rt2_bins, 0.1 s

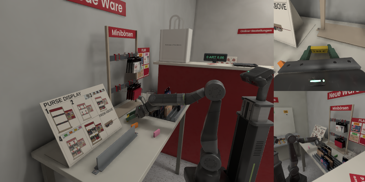R 575 -213 23, 86 -7 -50, -8 -100 0, 56. Base. Camera 534 813 524, -2 -96 -29, -100 2 1

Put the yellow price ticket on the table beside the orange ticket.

0 128 128 128 128 128 128 149 128 128 128
